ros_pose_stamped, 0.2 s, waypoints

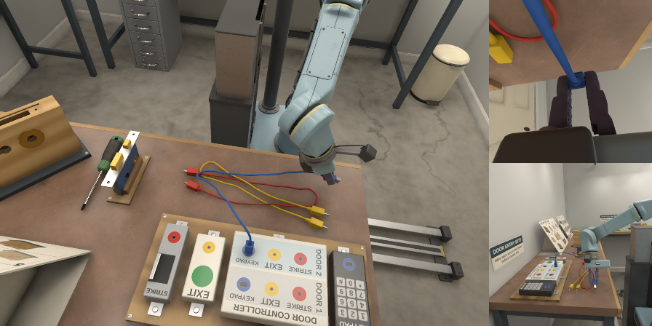R 96 -358 52, 47 6 -88, -9 100 2, 15. Base. Camera -69 -793 598, -4 63 -78, 99 14 6
pose: {position: {x: 0.0958, y: -0.3579, z: 0.0518}, orientation: {x: -0.041, y: 0.969, z: 0.019, w: 0.245}}
gripper: {position: 0.0148}
base: {forward: 0.0000, left: 0.0000, turn_left: 0.000}

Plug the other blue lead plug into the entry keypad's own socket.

pose: {position: {x: 0.1014, y: -0.3880, z: 0.0646}, orientation: {x: -0.033, y: 0.986, z: 0.014, w: 0.161}}
gripper: {position: 0.0000}
base: {forward: -0.0003, left: 0.0000, turn_left: 0.000}
